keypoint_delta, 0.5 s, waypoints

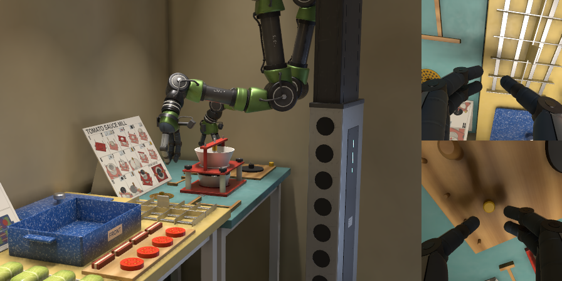R -1 454 2460, 6 100 -5, 76 -8 -65, 32, tips 0 -25 145, 12 24 146, -12 24 146. L -131 343 1765, 0 100 0, -32 0 -95, 23, tips 0 20 145, 12 -20 146, -12 -20 146. Base. Camera 536, 0 16 99, 100 0 0

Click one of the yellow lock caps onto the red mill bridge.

R499534501495500505502500499t500500500i500499500m500500500 L500500500501500503498500495t500500500i500499500m500500500
